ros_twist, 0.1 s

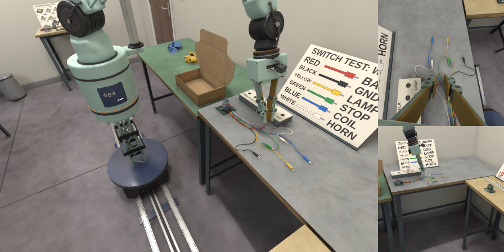R 676 536 99, 30 -1 -95, -20 -98 -5, 19. Base. Camera 1082 -14 613, -68 31 -67, 47 88 -6

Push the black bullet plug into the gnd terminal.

twist: {linear: {x: 0.017, y: -0.040, z: -0.014}, angular: {x: -0.04, y: -0.32, z: 0.00}}
gripper: {position: 0.019}
cmd_vel: {linear: {x: 0.000, y: 0.000}, angular: {z: 0.00}}
